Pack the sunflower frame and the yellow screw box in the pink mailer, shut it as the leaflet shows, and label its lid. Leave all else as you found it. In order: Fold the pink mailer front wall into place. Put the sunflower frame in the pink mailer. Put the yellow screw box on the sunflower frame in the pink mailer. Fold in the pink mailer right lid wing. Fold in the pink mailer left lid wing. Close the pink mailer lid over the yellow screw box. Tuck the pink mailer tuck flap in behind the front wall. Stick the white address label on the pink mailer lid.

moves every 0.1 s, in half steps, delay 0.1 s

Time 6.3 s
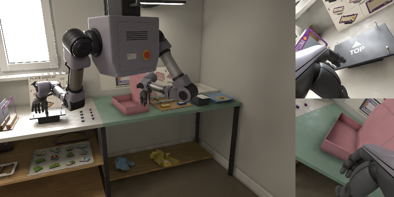C517 R487624621497600495473504596026t515526624i522567625m505567625r487568622l467569610e549582538 L321628594500600500568500427096t515512623i526395624m505394625r484394622l460398603e398586524

R480500520497516501500
R465500538496526501500
R451500554496538501500
R435500568495550502500
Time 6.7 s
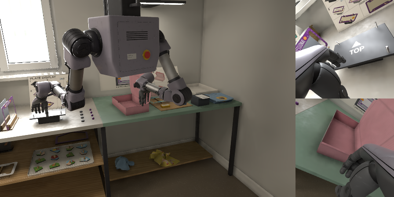C517 R483624625496600494484506599026t515526624i522567625m505567625r487568622l467569610e538589541 L321628594500600500568500427096t515512623i526395624m505394625r484394622l460398603e398586524

R425500579493558502500
R421498584493560502500
R421496584493562502500
R421498582493562502500
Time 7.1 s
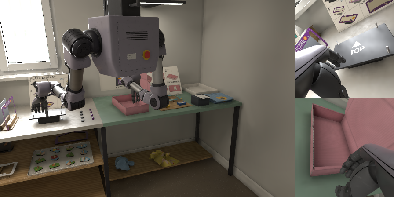C517 R467624642490599491525511596026t515526624i522567625m505567625r487568622l467569610e508598556 L321628594500600500568500427096t515512623i526395624m505394625r484394622l460398603e399586524

R421498584493562502500
R423498583493560502500
R426498580493558502500
R436498571495552502500
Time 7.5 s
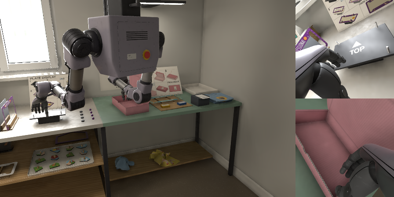C517 R450624660484598491565517574026t515526624i522567625m505567625r487568622l467569610e483594579 L321628594500600500568500427096t515512623i526395624m505394625r484394622l460398603e399586524

R448498556496542501500
R466500536497530501500
R479500522499518502500
R490502509500508500500
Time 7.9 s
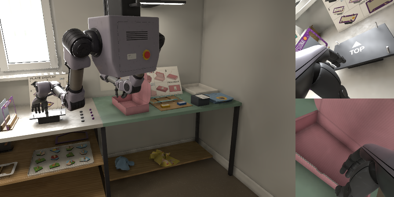C517 R438623673480598493585520548026t515526624i522567625m505567625r487568622l467569610e470584595 L321628594500600500568500427096t515512623i526395624m505394625r484394622l460398603e399586524

hold
hold
hold
R502508501t500502500i500498500m500498500r500498500l500498500
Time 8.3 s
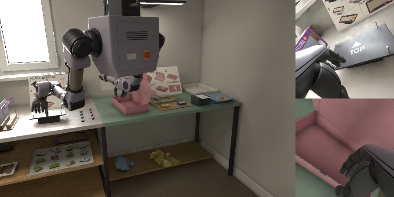C517 R437623674480598494587520545026t515526624i522567625m505567625r487568622l467569610e468583597 L321628594500600500568500427096t515512623i526395624m505394625r484394622l460398603e398586524

R502518501t500503500m500499500
R502530501t501510498i500495499m500498499
R502540501t500502500i500498500m500498500r500498500l501497500
R504548501t500503500i500497500m500496500r500496500l501495500
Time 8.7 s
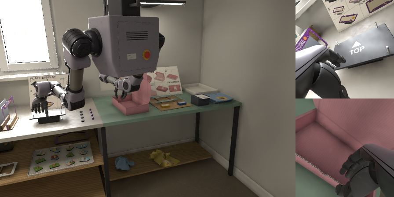C517 R437627674480598494587520545021t515530624i522565625m505566625r488566622l468567610e469583597 L321628594500600500568500427096t515512623i526395624m505394625r484394622l460398603e398586524

R504550501t500501500i500499500m500499500l501496500
R502544501t499498500i500499500r500499500l500498500
R502534501t500499500m500500501r500499500
R502522501t500506499i500497499m500498500
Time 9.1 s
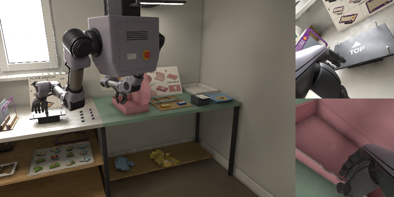C517 R438637674480598494587520545015t516533624i522562625m505563625r488563622l469563610e469583597 L321628594500600500568500427096t515512623i526395624m505394625r484394622l460398603e398586524

R500512500t500499500i500499500m500499500r500498500l500498500
R500506500t500502501i500497501m500497500r500495500l501494500
Rt500501501i500498501m500495500r500495500
Ri500496500r500494500l501494500
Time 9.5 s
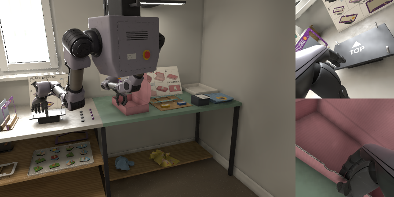C517 R438641674480598494587520545014t515533624i522561625m505562625r488561622l469561610e470583597 L321628594500600500568500427096t515512623i526395624m505394625r484394622l460398603e398586524

Rt500505500i499493500m500495500r501494500l501494500
Rt500505500m500495500r500494500
Ri499494500m500495500
Rt500505500m500495500
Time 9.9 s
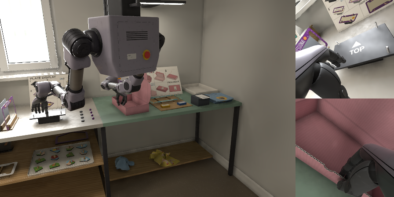C517 R438641674480598494587520545003t515537624i521555626m505556625r489554622l471554610e470584597 L321628594500600500568500427096t515512623i526395624m505394625r484394622l460398603e398586524

Rt500505498i500495498m500500499r500498499l501497500
Rt501513495i499493497m500499498r500497499
Rt502520491i499489495m500497497
Rm500496498r500497499
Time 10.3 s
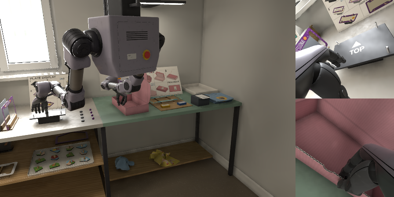C517 R438641674480598494587520545000t515538625i521553626m505554625r489552622l471551610e470584597 L321628594500600500568500427096t515512623i526395624m505394625r484394622l460398603e398586524

Rt502519492i499488495r500496498l500499500
R501500496500494500500
R503498491500488500500
R507500486499478502500r500497499
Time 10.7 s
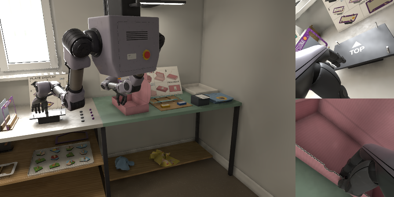C517 R438640674481598493586520547000t515539624i521553626m505553624r489551622l471549610e470584596 L321628594500600500568500427096t515512623i526395624m505394625r484394622l460398603e398586524

R509498482499468502500
R514500479500460500500
R516500478500452500500
R518500479500450500500
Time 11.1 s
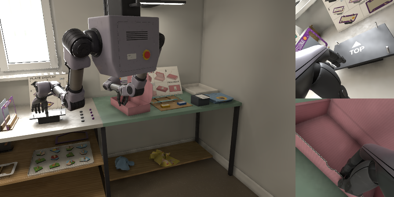C517 R441640669483598488571520568000t515539624i521554626m505552624r489549621l472549610e475589590 L321628594500600500568500427096t515512623i526395624m505394625r484394622l460398603e398586524

R519500483500450500500
R523500489500450500500i499486494m500499500r500499500
R528500493499450502500
R532500499499450502500
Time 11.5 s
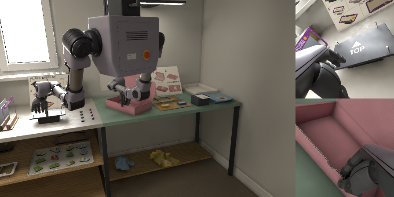C517 R446640666489598483541520589000t516539624i521554626m505552624r489548621l472549610e484593583 L321628594500600500568500427096t515512623i526395624m505394625r484394622l460398603e398586524

R533500503500450500500
R535500508500450500500
R538500512498450499500
R541500517498450499500
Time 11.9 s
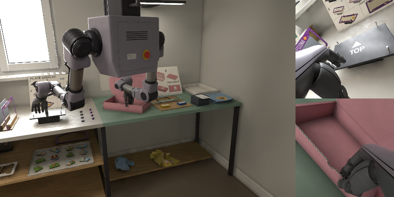C517 R453640667496598480505520598000t516539624i521554626m505552624r489548621l472549610e497596583 L321628594500600500568500427096t515512623i526395624m505394625r484394622l460398603e398586524

R537498522499450502500
R534498523499450502500
R533500527499450502500
R531500531500452500500
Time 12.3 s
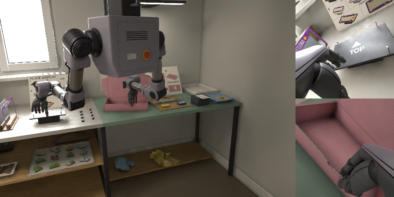C517 R462640671504598479468521593000t516539624i521554626m505552624r489548621l472549610e511594589 L321628594500600500568500427096t515512623i526395624m505394625r484394622l460398603e398586524

R529500532500452500500
R521500529499456502500
R518500526500464500500
R512500519500474500500
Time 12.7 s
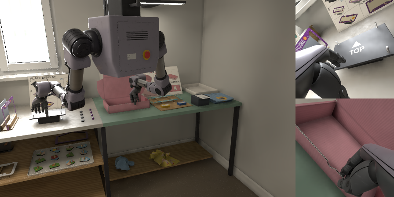C517 R468640678510598482439521577000t516539624i521554626m505552624r489548621l472549610e520589598 L321628594500600500568500427096t515512623i526395624m505394625r484394622l460398603e398586524

R506502513500482500500t501514495i499489496m500500501r500499500
Rt500505499i500496499m500499500r500499500
Rt500499500i500501500m500500499r500501500
R500500500m500501499l500501500
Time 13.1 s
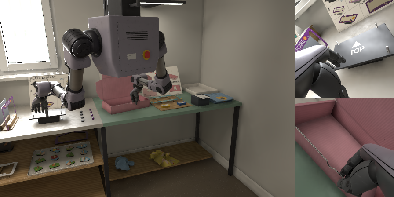C517 R469641680512598483431520570000t516538624i521555626m505552625r489547621l472549610e521587602 L321628594500600500568500427096t515512623i526395624m505394625r484394622l460398603e398586524

Ri500501500r500502500l500502500
Rt500500499m500502500r500502500
Rt500498500i500503500m500504501r500504500l499504500
Rt500493500i501509499m500508501r499509500l498508500
Rt499488500i501512499m500511501r499514501l497512501
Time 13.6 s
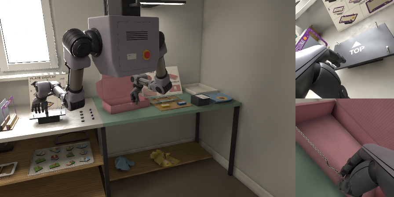C517 R469641680512598483431521570003t516537624i521556626m505554624r489550621l471551610e521587602 L321628594500600500568500427096t515512623i526395624m505394625r484394622l460398603e398586524

Rt499492500i501508499r499512501l497514500
Rt499497500i500503500r499508501l498509500
hold
Ri500499500r500502500
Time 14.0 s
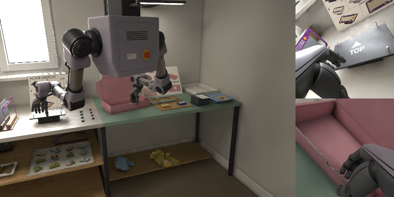C517 R469641680512598483431521570023t515527624i522566625m505565625r488564622l468565610e521587602 L321628594500600500568500427096t515512623i526395624m505394625r484394622l460398603e398586524

hold
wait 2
R500490500
R500476500
R503460503
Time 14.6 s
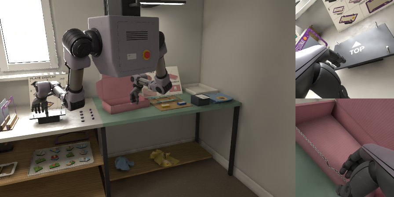C517 R469640680512598483431521570022t515528624i522566625m505565625r488566622l468566610e521587602 L321628594500600500568500427096t515512623i526395624m505394625r484394622l460398603e398586524

R506450506499502502500t500498500i500502500m500503500r500502500l500502499
R510448519503508503500t500494500i501505500m500506500r500505500l499505500
R517454530507514505500t500491500i501509500m500509500r499509500l498509500
R521470535509516505500t500492500i501508500m500508500r499508500
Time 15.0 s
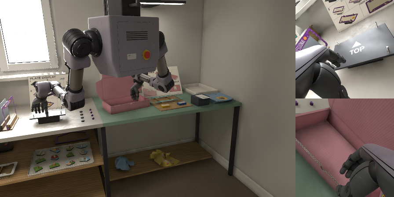C517 R470630682511598484433519572026t515527624i522567625m505568625r487568622l467568609e525584605 L321628594500600500568500427096t515512623i526395624m505394625r484394622l460398603e398586524

R523484536509516505500
R519496530507514505500
R513502522505510504500
R508504513503506503500
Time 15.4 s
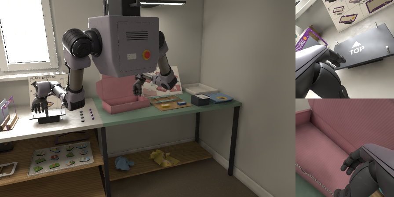C517 R474626690505599489441512580041t515519624i523575625m505575625r487576622l466576610e530581608 L321628594500600500568500427096t515512623i526395624m505394625r484394622l460398603e398586524

hold
hold
hold
B499496499
